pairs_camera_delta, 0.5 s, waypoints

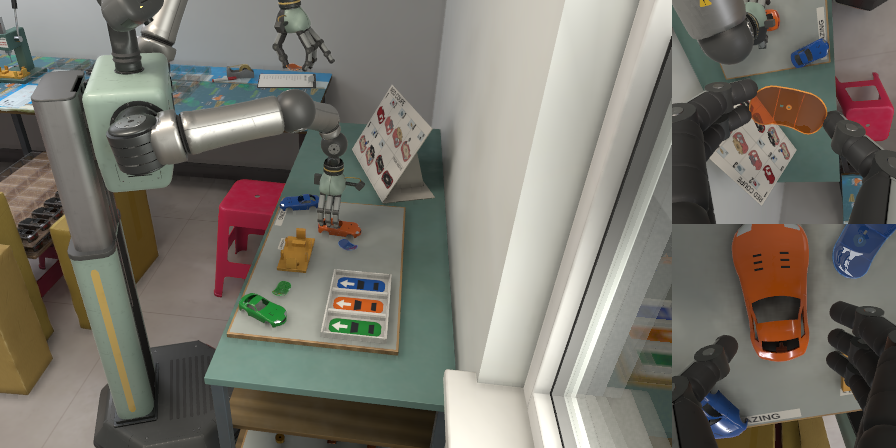R -11 -28 1714, -3 86 51, -23 49 -84, 74, tips 0 -48 145, 23 44 147, 0 44 147, -23 44 147. L -104 -446 1543, 11 84 52, -91 -13 39, 58, tips 0 41 145, 23 -29 147, 0 -34 147, -23 -90 139. Base. Camera 995, 2 -83 -55

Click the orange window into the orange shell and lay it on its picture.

R: position x=-2 y=+26 z=+19 rotation rx=+0.0 ry=-0.1 rz=-0.5 grip=-15 thumb thumb_x=+0 thumb_y=+7 thumb_z=+0 index index_x=+0 index_y=-9 index_z=+0 middle middle_x=+0 middle_y=-9 middle_z=+0 ring ring_x=+0 ring_y=-9 ring_z=+0 | L: position x=+0 y=+0 z=+0 grip=-15 thumb thumb_x=+0 thumb_y=-4 thumb_z=-1 index index_x=+0 index_y=+3 index_z=+0 middle middle_x=+0 middle_y=+3 middle_z=+0 ring ring_x=+0 ring_y=+0 ring_z=+0 | base forward=+0 left=+0 turn_left=+0.0
